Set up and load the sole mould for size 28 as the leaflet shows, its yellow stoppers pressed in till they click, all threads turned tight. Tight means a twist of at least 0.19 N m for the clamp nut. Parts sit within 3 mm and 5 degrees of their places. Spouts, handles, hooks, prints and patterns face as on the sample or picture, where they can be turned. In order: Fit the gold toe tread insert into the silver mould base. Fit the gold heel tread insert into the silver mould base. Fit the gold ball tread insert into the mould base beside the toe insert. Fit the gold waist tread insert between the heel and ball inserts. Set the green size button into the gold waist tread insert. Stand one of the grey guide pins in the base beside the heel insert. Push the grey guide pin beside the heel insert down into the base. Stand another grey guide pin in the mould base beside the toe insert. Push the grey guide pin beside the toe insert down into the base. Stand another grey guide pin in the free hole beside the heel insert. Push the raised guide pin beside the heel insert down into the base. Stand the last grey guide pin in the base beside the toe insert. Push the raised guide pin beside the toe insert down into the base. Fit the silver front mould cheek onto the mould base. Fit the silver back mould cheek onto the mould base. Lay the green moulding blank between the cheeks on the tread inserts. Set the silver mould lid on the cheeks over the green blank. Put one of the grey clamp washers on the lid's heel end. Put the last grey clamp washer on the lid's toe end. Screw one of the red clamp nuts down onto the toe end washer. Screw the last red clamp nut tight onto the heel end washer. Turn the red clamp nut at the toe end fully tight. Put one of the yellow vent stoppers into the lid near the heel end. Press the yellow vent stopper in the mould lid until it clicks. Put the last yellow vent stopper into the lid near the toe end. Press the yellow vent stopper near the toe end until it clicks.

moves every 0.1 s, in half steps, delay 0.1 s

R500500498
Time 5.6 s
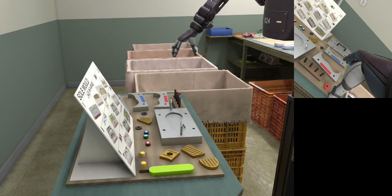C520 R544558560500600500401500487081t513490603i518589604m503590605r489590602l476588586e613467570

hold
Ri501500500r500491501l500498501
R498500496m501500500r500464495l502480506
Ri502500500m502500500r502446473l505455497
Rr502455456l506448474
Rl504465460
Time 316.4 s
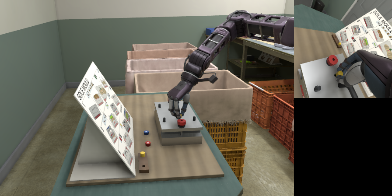C520 R527594467499600503417501444007t512527604i520546606m505547605r492536547l482535543e591521521

R500500498494500496500
R498502498491500493500
R496502500489500493500
R496500498490500495500e506510504
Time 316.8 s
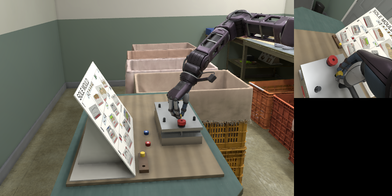C520 R527594467503600499417501444007t512527604i520546606m505547605r492536547l482535543e590521520

hold
hold
hold
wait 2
R502500498
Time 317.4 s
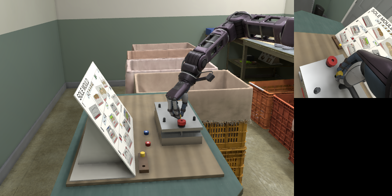C520 R527594467504600496417501444007t512527604i520546606m505547605r492536547l482535543e591523521

hold
R504500498
R502500498
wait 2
R500500498500500496500
R500500496502500494500
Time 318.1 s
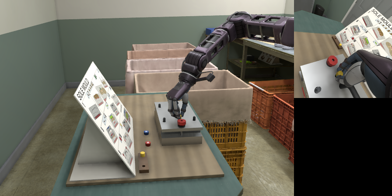C520 R527594467505600496417501444007t512527604i520546606m505547605r492536547l482535543e591523521

R500500496502500494500t503511497i498492497m500496499
R500498496502500496500
hold
hold
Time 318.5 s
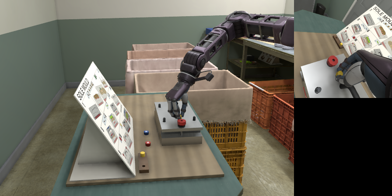C520 R527594467508600497417505444007t513527604i520546606m505547606r492536547l482535543e590522520

hold
R500502498500502498500
hold
R502504498
R502506498
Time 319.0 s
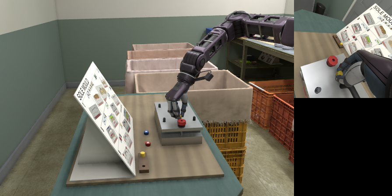C520 R527594467508600497417505445007t513527604i520546606m505547606r492536547l482535543e589522520

R502508498
R500510500
hold
R502510498
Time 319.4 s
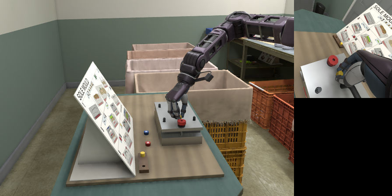C520 R527595467508600497417505445007t513527604i520546606m505547605r492536547l482535543e589522520

Rt501511496i498493497
hold
hold
R502498498
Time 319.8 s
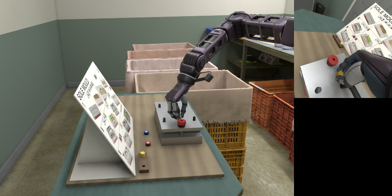C520 R527595467508600497417505445007t512526604i520546606m505546605r492536547l482535543e589523520

R502490498
R500490498
R500492498
hold
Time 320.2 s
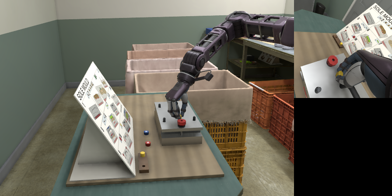C520 R527594467509600497417506445007t512526604i520546606m505547606r492536547l482535543e589522520

hold
hold
R502500498502500504500
R502500498503500508500
R504500496503500514500
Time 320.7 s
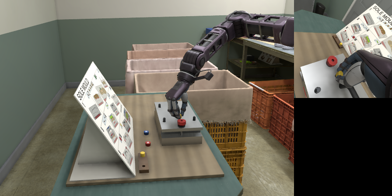C520 R527594467507600498417505445007t512526604i520546606m505547606r492536547l482535543e590522520

R504500496503500516500
R504500496503500514500
R502500496503500510500
hold
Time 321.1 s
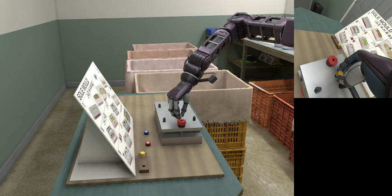C520 R527594467498600500417498445007t512526604i520546606m505547606r492536547l482535543e593524522

hold
R500498498
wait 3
R502502498t502511497i499494498m500496497
R502504498502498502500
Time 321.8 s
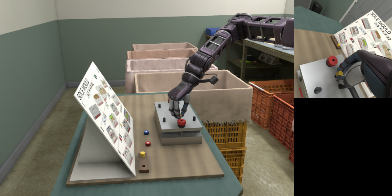C520 R527594467496600500417497445007t512526604i520546606m505547606r492536547l482535543e593524522

R502506498
R500506498
R500508498
R500508498
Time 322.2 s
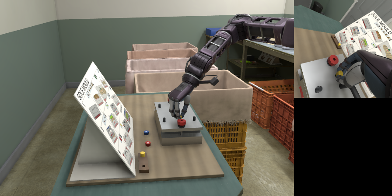C520 R527595467495600501417497444007t513527604i521546606m505547605r492536547l482535543e593525522

R500506498
hold
hold
hold
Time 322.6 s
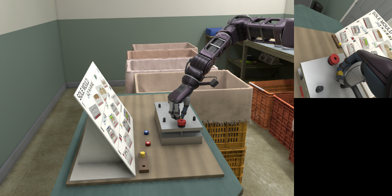C520 R527596467495600501417497444007t513527604i521546606m505547605r492536547l482535543e592526522

Rt501505499i499496499m500498499
Rt499500500i500499500m500499500
Rt500498500i500502500m500502500
Rt500496500i500504500m500504500
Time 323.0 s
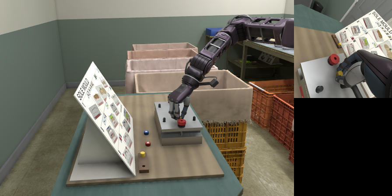C520 R527596467495600501417497444010t512525604i521547606m506548605r492536547l482535543e592526522

Rt500493500i500513500m500510500r500500501l500500501
Ri499511499m500509500r500499504l500499503
Rt500499500i499507499m500506500r500499503l500499502
Rr500498505l500499504
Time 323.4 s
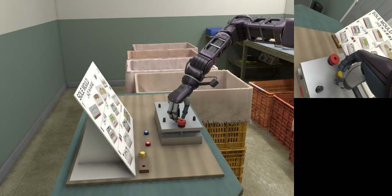C520 R527596467495600501417497444026t512519604i520558605m506557605r492535550l482534545e592526522

Ri500499500r500500503
Rr500500503
Rr500500502l500500501
Rl500500501
Rr500499502l501499502
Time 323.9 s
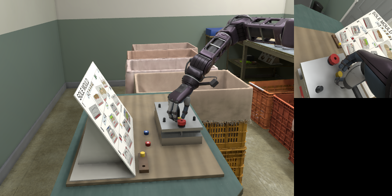C520 R527596467495600501417497444023t512521604i520557605m506557605r492534554l482533549e592526522

hold
R500488496
R496476496500500498500e494480496
R487476489498500496500e481474488
R479486484499500492500e471480484
